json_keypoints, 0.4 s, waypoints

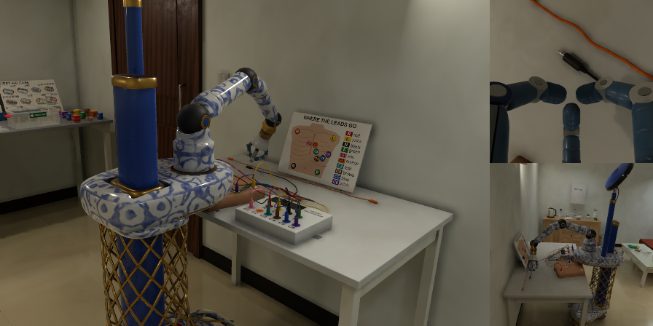R 632 253 57, 2 50 -87, -2 -87 -50, 12, tips 0 -14 132, 12 7 133, -12 7 133. Base. Camera -837 -1101 614, 69 66 -28, 70 -72 3
{"arm": {"points": [630.1, 193.3, 160.5, 632.3, 267.0, 64.5, 631.8, 239.2, 48.5], "thumb": [0.0, -14.2, 132.4], "index": [11.9, 7.1, 132.7], "middle": [-12.1, 7.1, 132.5]}, "base": [0.0, 0.0, 0.000]}

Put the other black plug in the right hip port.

{"arm": {"points": [644.6, 232.2, 120.8, 644.1, 305.6, 24.6, 644.4, 278.0, 8.8], "thumb": [0.0, -13.8, 133.0], "index": [12.1, 7.2, 132.9], "middle": [-12.1, 6.6, 132.9]}, "base": [0.0, 0.1, 0.000]}
